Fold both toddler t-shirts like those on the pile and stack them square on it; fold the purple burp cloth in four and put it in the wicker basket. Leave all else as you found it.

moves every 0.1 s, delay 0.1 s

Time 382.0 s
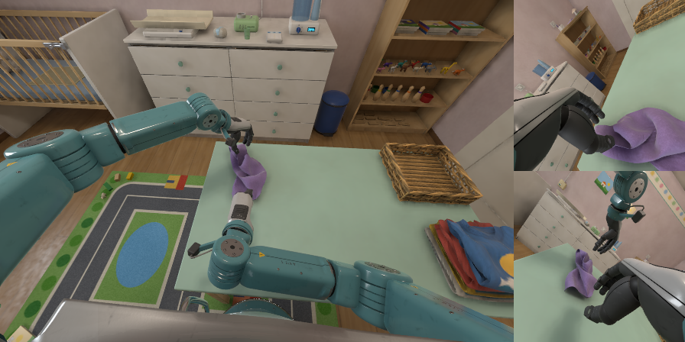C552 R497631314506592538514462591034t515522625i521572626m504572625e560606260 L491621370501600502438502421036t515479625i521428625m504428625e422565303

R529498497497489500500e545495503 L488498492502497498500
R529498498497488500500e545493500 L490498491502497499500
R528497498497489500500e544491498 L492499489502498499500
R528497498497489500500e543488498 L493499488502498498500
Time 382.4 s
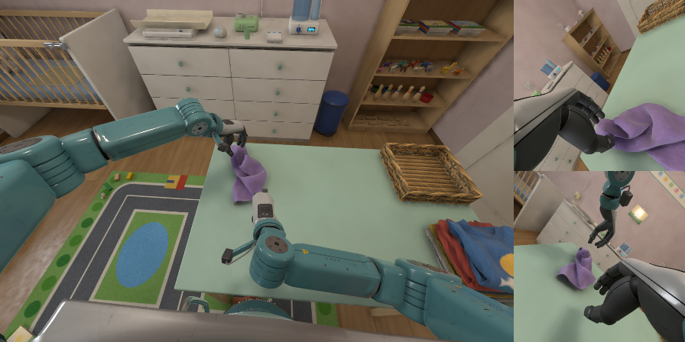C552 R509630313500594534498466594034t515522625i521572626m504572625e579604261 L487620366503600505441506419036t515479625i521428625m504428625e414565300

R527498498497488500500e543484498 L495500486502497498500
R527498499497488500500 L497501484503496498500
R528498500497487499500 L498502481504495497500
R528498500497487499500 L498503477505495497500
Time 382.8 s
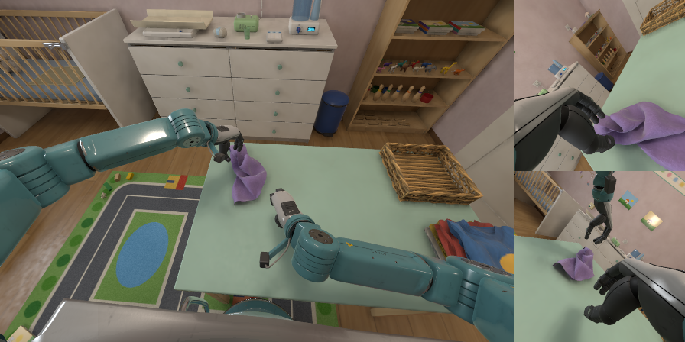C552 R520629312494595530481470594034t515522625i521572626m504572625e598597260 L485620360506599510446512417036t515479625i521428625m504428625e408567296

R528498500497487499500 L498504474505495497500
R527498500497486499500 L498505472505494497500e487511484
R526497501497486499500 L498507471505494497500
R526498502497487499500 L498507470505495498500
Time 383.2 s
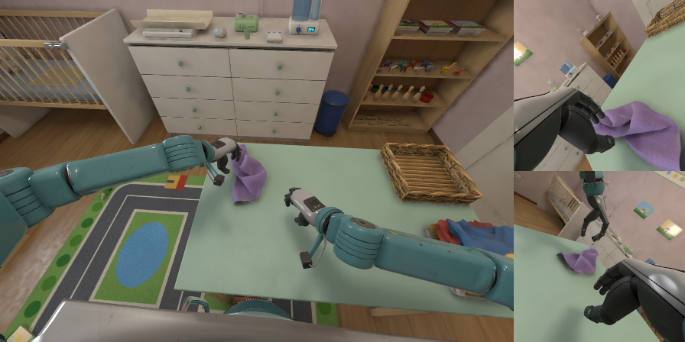C552 R532628312491597524462474589034t515522625i521572626m504572625e615586256 L484622349509598518454521414036t515479625i521428625m504428625e402572289

R524498502497487499500 L497508471505495498500
R523498502498487499500 L498509473505495497500
R521498502498488499500 L499511477505494497500
R518498502498489499500 L501512479506494497500
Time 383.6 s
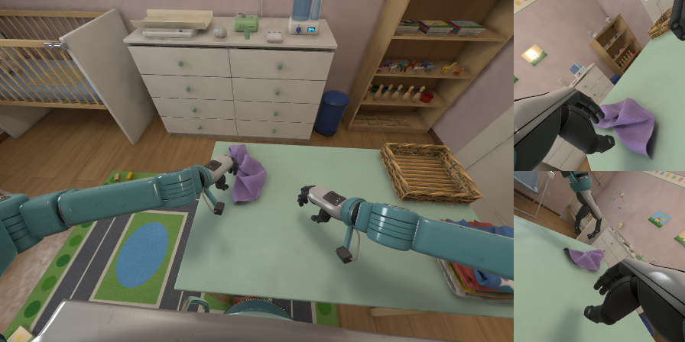C552 R542627312488598518445478580034t515522625i521572626m504572625e626573253 L483626337512596527461529412036t515479625i521428625m504428625e398579280

R517497502499491500500 L505517479507494498500
R516497501500492500500 L508522480507493498500
R514498501500492500500 L511524482508493497500e515525483
R511499502500493500500 L511525488508493498500
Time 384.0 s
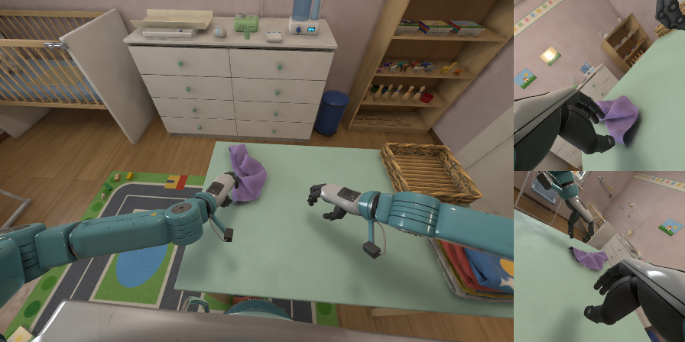C552 R550625313486598516434479572034t515522625i521572626m504572625e631564251 L485633329512592537472539412036t515479625i521428625m504428625e401589272

R507499501 L509524500506495499500
R504499500499499500500 L506520510504498499500
R502500500499499500500 L504512517
L503505519
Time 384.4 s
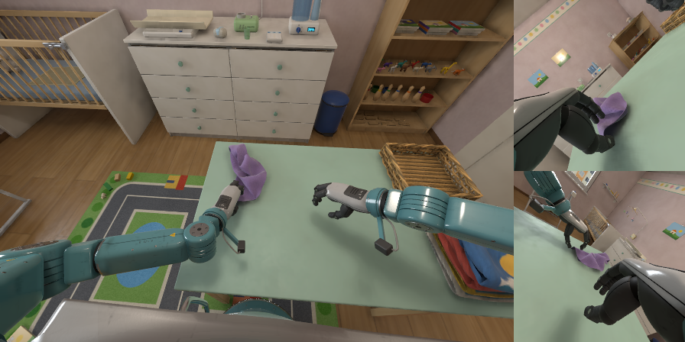C552 R552625313485598514431479569034t515522625i521572626m504572625e632560250 L489643330512588545478547414036t515479625i521428625m504428625e407597268

R500500500 L502500517
L502499513
hold
L500500502
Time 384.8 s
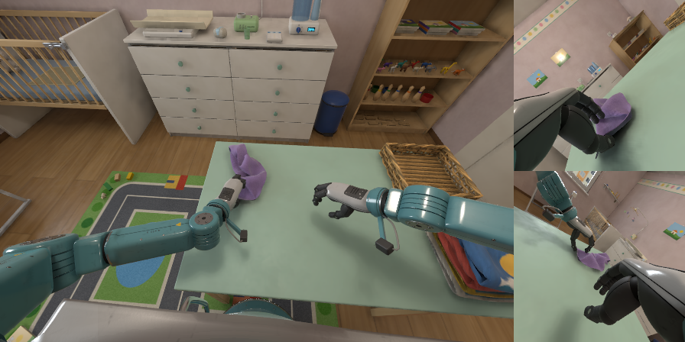C552 R552625313485598514430479569034t515522625i521572626m504572625e633560250 L490643336512588545478547415036t515479625i521428625m504428625e410597271

hold
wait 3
L500501499499500500500t500494500i500505500m500505500
L499501499497500501500
L499501499496500501500t500494500i500505500m500505500
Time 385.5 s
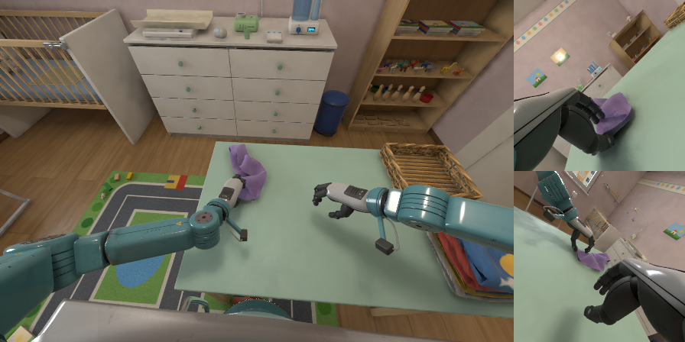C552 R552625313485598514430479569034t515522625i521572626m504572625e633560250 L490643336512589544478546414031t515476625i521430625m504430625e410597271

L499502499496500501500t500495500i500505500m500505500
L499502498497500501500t500495500i500505500m500505500
L499501498497500501500t500495500i500505500m500505500e499496505
L500501499496500501500t500495500i500505500m500505500
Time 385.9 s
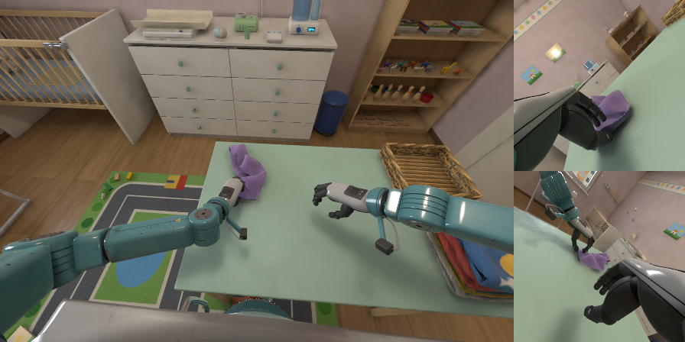C552 R552625313485598514430479569034t515522625i521572626m504572625e633560250 L489644335510591540477541412018t515470625i521436625m504436625e410596272

L500501499496500501500t500495500i500505500m500505500
L500502498496500501500t500495500i500505500m500505500
L499502499497500501500t500495500i500505500m500505500
L499501499497500501500t500495500i500505500m500505500
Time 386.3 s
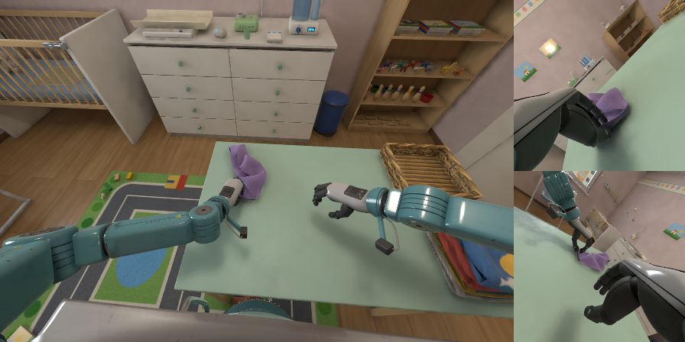C552 R552625313485598514430479569034t515522625i521572626m504572625e633560250 L489645334509594534476535409007t516464625i521442626m504442625e410595274

L499501499496500501500t499495500i500506500m500505500
L499501499496500501500t499494500i500506500m500505500
L499502499497500501500t500493500i500507499m500506500
Lt500492499i500507498m500506500
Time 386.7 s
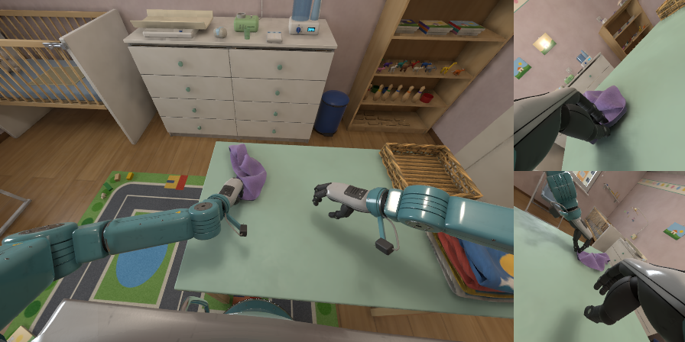C552 R552625313485598514430479569034t515522625i521572626m504572625e632560250 L489645334507595529476530408000t515461626i521446627m504447626e410594275

L500501499499500500500t500492498i499507498m500503499
Lt501483494i498513495m501507496
Lt502475491i498516493m501509495
Lt503473490i498518492
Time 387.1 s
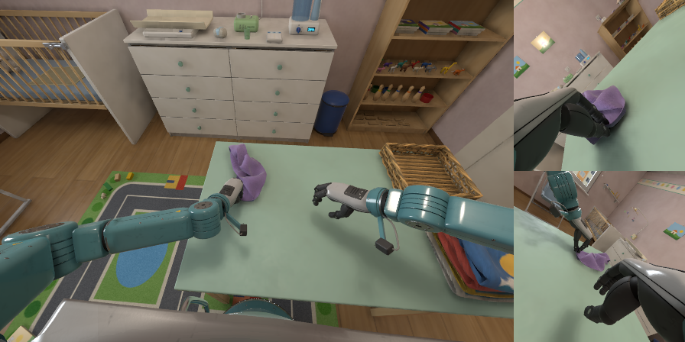C552 R552625313485598514430479569034t515522625i521572626m504572625e632560250 L489645334507596528476529408000t514461626i522448626m504449626e410594275

hold
Li495513494
hold
hold
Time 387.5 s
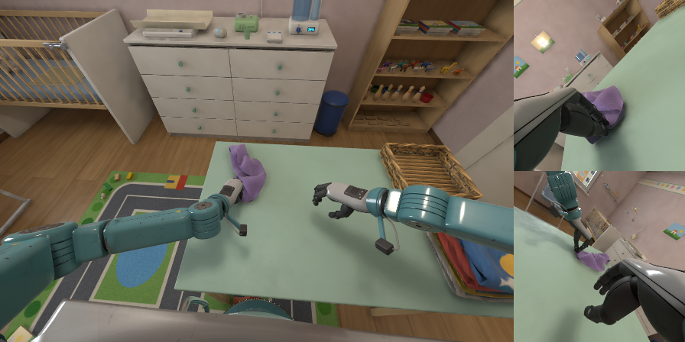C552 R552625313485598514430479569034t515522625i521572626m504572625e632560250 L489646334507596528476529407000t513459626i522451625m504449627e410594275

L500498500m501510495
L500496500
L500493501
L500491501
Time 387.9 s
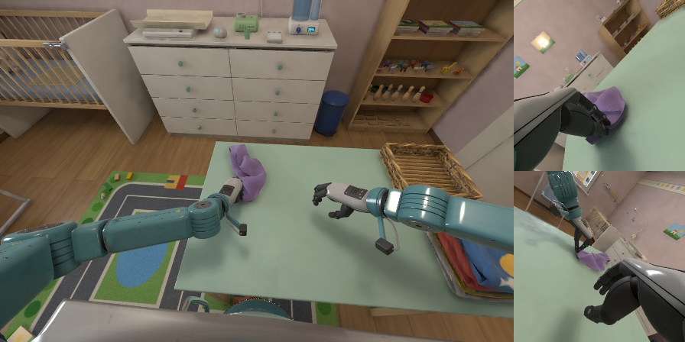C552 R552625313485598514430479569034t515522625i521572626m504572625e633560250 L489644333507596528476529407000t513458626i524452625m504449627e410593275

L500490501
L500488500
L500488500
L501488500
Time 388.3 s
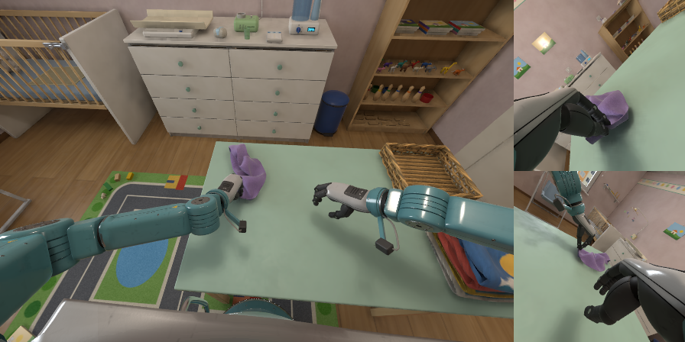C552 R552625313485598514430479569034t515522625i521572626m504572625e633560250 L489640334507596528476529408000t513458626i524452625m504449627e409592276

L500489501
L500490501
L500493501
L500495500
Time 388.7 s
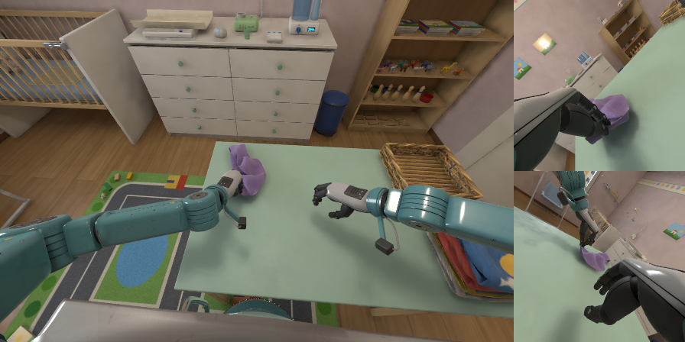C552 R552625313485598514430479569034t515522625i521572626m504572625e633560250 L489635334507596528476529407000t513458626i524452625m504449627e408591277

L500497500
hold
hold
hold
L500496501e499496504
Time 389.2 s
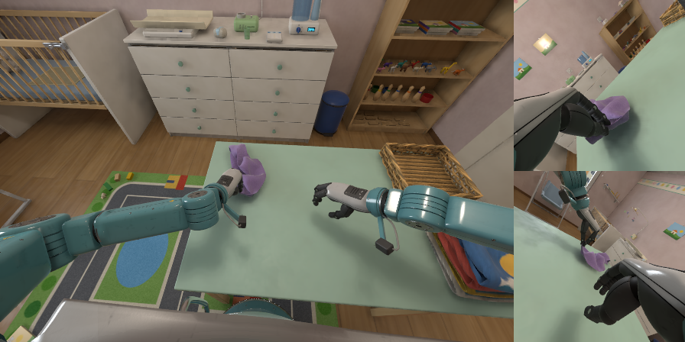C552 R552625313485598514430479569034t515522625i521572626m504572625e633560250 L489634334507596528476529408000t513458626i524452625m504449627e408591277

L500492502
L500486504500501500500
L501481506
L501476507500501500500
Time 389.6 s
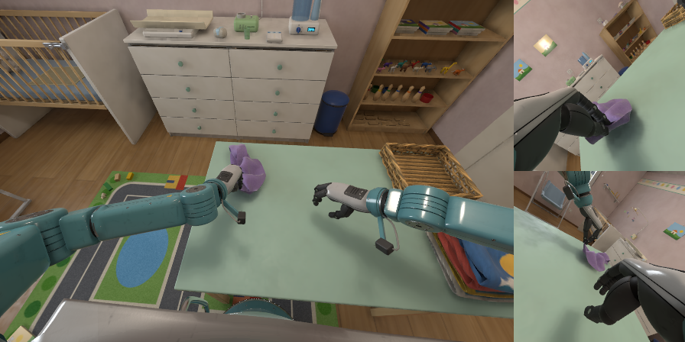C552 R552625313485598514430479569034t515522625i521572626m504572625e633560250 L489630335508596528475529408000t513458626i524452625m504449627e408589279

L502474507500502500500
L502473507
L502473507500502500500e499487512
L502472506e499486513
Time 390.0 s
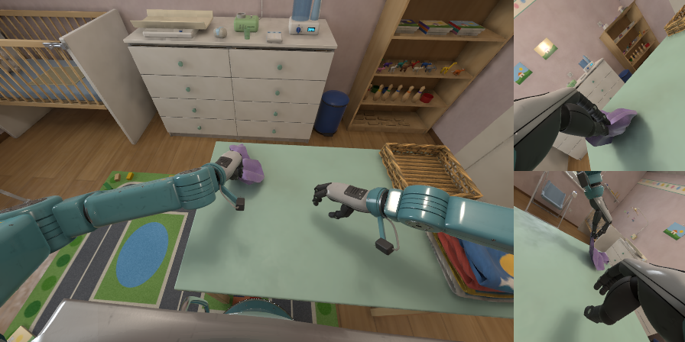C552 R552625313485598514430479569034t515522625i521572626m504572625e633560250 L490619338508596528473529408000t513458626i524452625m504449627e408585283

Re501497501 L501472506500501500500
L502472505500502500500
L502473505
L502473504500501500500
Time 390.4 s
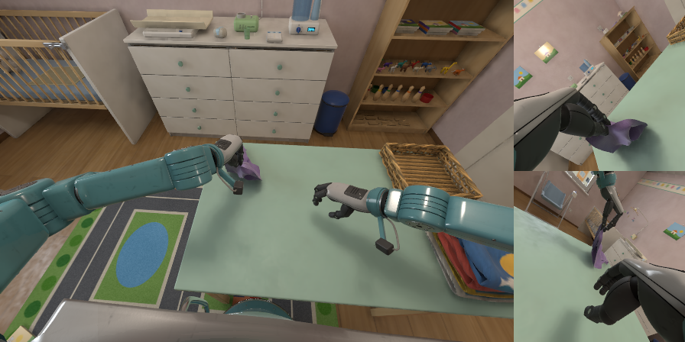C552 R552625313485598514430479569034t515522625i521572626m504572625e633559251 L490606341509596528470529409000t513458626i524452625m504449627e407579288

L502472503500502500500
L502472502
L503473502500502500500
L503472502501502500500
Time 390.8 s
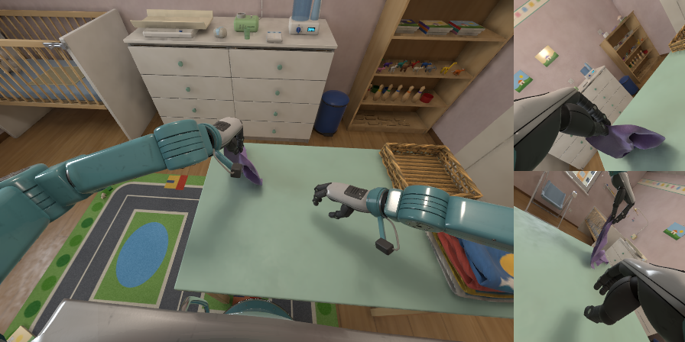C552 R552625313485598514430479569034t515522625i521572626m504572625e633559251 L491594342510596528469529410000t513458626i524452625m504449627e408574292

L503472502e502485510
L503473502501501499500
L504472502501502499500
L504472502
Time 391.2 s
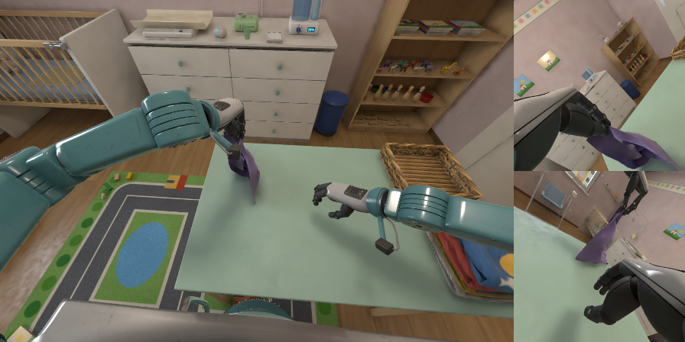C552 R552625313485598514430479569034t515522625i521572626m504572625e633559251 L493583343511595529467531411000t513458626i524452625m504449627e410569296

L504472501500502500500
L504472501501502500500
L504472501
L505473501501501500500
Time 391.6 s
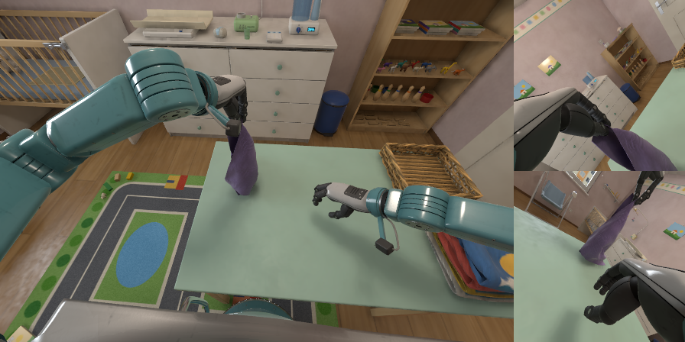C552 R552625313485598514430479569034t515522625i521572626m504572625e633559251 L494570343512595530464532412000t513458626i524452625m504449627e412563300

L505473501501502500500
L505472501501502499500e507482508
L505472500501502499500
L505475500
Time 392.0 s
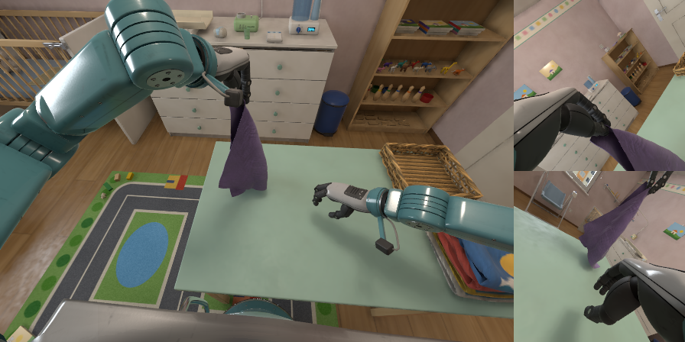C552 R552625313485598514430479569034t515522625i521572626m504572625e633559251 L497558344513594531462533414000t513458626i524452625m504449627e416556303

L504478500500501500500
L504484500
L502489500501501500500
L501494500
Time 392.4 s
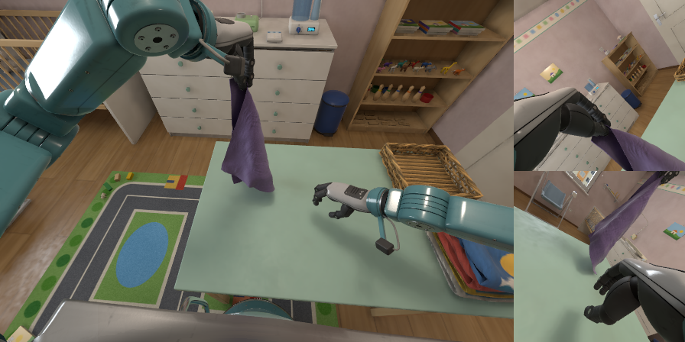C552 R552625313485598514430479569034t515522625i521572626m504572625e633559251 L498550344514594531461534414000t513458626i524452625m504449627e419551306

hold
hold
hold
hold
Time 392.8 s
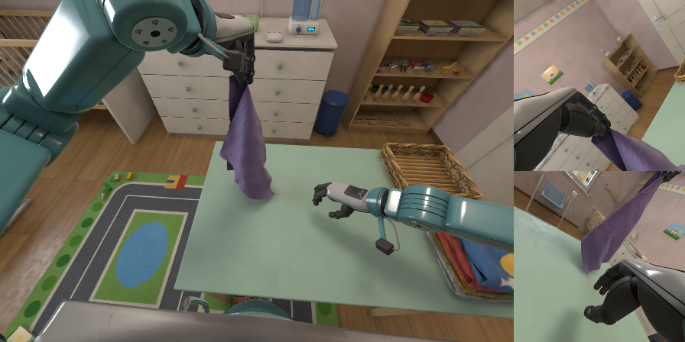C552 R552625313485598514430479569034t515522625i521572626m504572625e633559251 L499549344514594531461534415000t513458626i524452625m504449627e419550306

hold
hold
hold
hold
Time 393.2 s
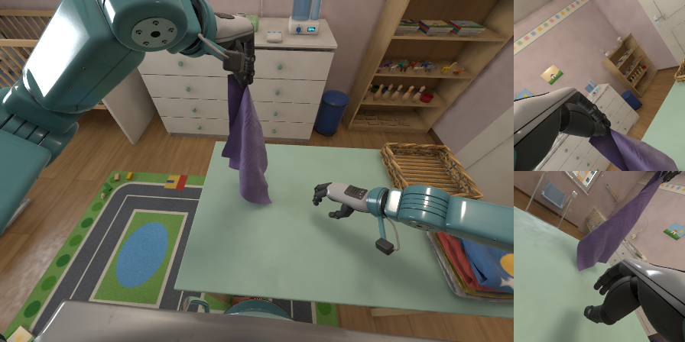C552 R552625313485598514430479569034t515522625i521572626m504572625e633559251 L499549344514594531461534415000t513458626i524452625m504449627e419550306

hold
hold
hold
hold
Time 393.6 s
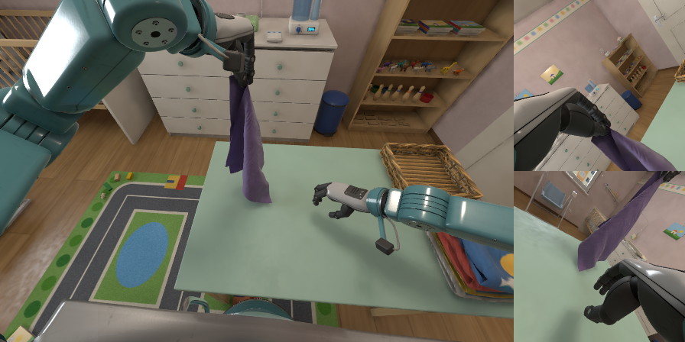C552 R552625313485598514430479569034t515522625i521572626m504572625e633559251 L499549344514594531461534415000t513458626i524452625m504449627e419550306

hold
hold
hold
hold
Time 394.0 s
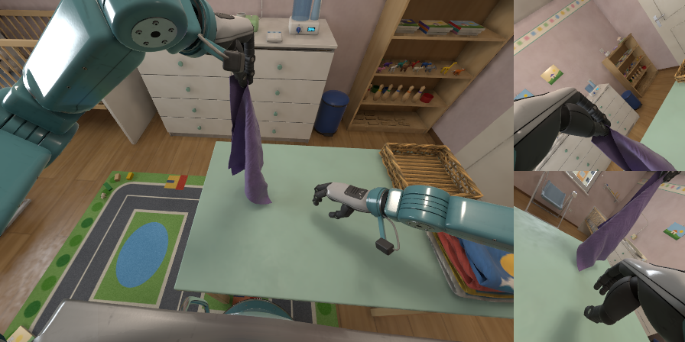C552 R552625313485598514430479569034t515522625i521572626m504572625e633559251 L499549344514594531461534415000t513458626i524452625m504449627e419550306

hold
hold
hold
hold
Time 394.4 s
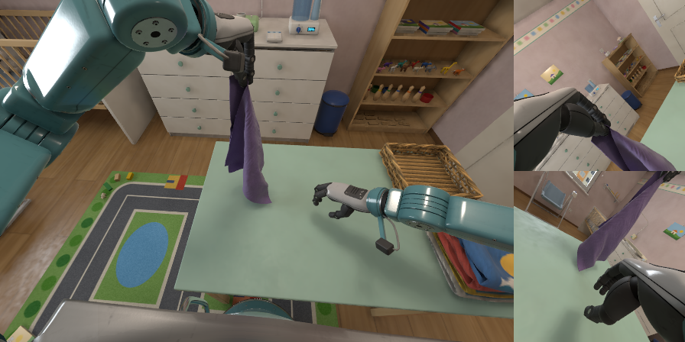C552 R552625313485598514430479569034t515522625i521572626m504572625e633559251 L499549344514594531461534415000t513458626i524452625m504449627e419550306

hold
hold
hold
hold
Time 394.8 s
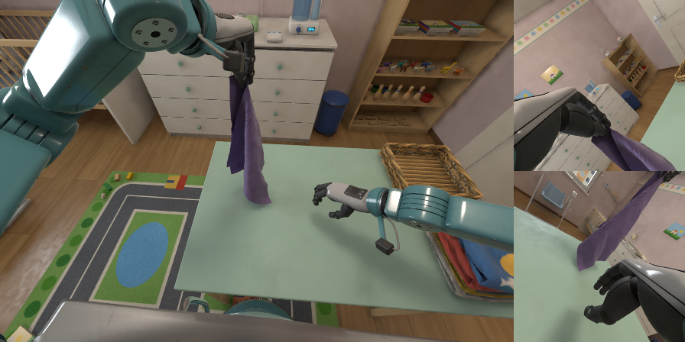C552 R552625313485598514430479569034t515522625i521572626m504572625e633559251 L499549344514594531461534415000t513458626i524452625m504449627e419550306

hold
hold
hold
hold
hold
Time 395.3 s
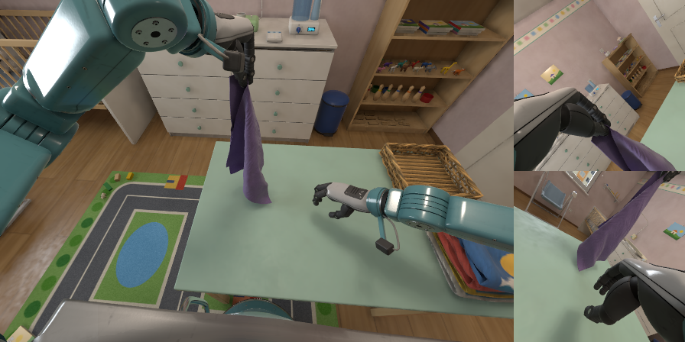C552 R552625313485598514430479569034t515522625i521572626m504572625e633559251 L499549344514594531461534415000t513458626i524452625m504449627e419550306

hold
R498500500501500499500 L501500500500499500500
R495499500502499498500 L501499501500498500500
R492497501503498497500 L502498503500496500500
R490497501504498496500 L503498504500495500500
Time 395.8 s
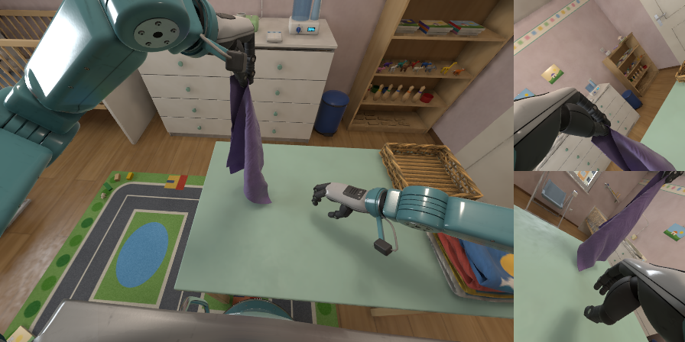C552 R551625313487598516430479568034t515522625i521572626m504572625e632560251 L499549344514594531462534414000t513458626i524452625m504449627e420550306

R488497501505498495500 L504498504500494500500
R487496501506498495500 L505498504500493500500
R486495502506497494500 L504498505500493500500
R486496502506497494500 L504498505500493500500
